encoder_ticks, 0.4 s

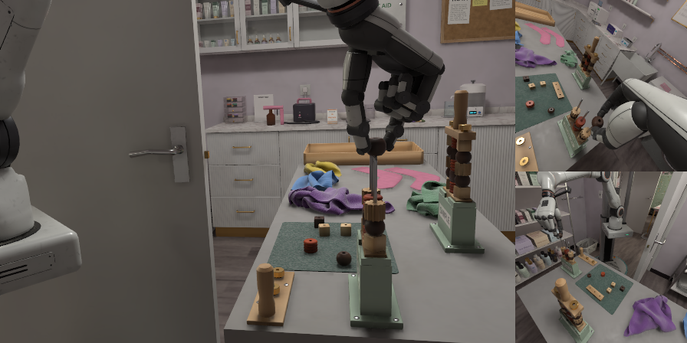R joints 62 30 72 17 70 -75, 498 -532 1091, 4 14 -99, 96 -29 0, 12, tips 21 44 176, 22 90 178, 9 64 89, -14 60 80, -31 60 72. Torso joints 526. Base. Camera -71 -904 1187, 65 74 -20, 74 -67 -5
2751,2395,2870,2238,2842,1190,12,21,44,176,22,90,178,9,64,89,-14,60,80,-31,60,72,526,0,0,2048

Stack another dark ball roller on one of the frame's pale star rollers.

2751,2397,2874,2241,2837,1188,0,22,56,173,24,77,174,9,64,89,-14,61,80,-31,60,72,526,0,0,2048
